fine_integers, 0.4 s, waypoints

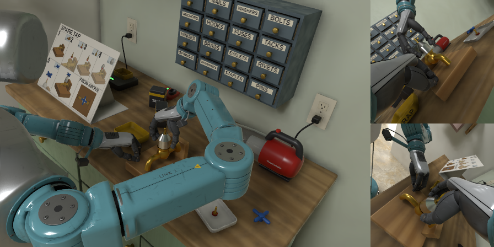R 519 -62 132, 0 -2 -100, -2 100 -2, 51, tips 15 13 124, 24 80 125, 7 80 125. L 460 8 50, 41 -25 -88, -75 45 -48, 0, tips 14 -47 122, 20 -53 126, 4 -50 125. Base. Camera -94 -546 713, 69 47 -55, 61 -78 11
51898,-6159,13237,-343,31391,-264,5143,1527,1346,12438,2421,7953,12506,654,8025,12515,46014,808,5026,-14004,24553,-6335,0,1362,-4705,12181,1967,-5271,12599,379,-4955,12499,0,0,0

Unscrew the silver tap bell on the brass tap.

51955,-6090,13240,10483,29613,-58,5123,1478,1428,12353,2421,7921,12507,670,8036,12567,46143,915,4133,-14136,24535,-6143,0,1655,-5809,11728,2023,-3799,12001,445,-4392,12252,-51,-47,-4
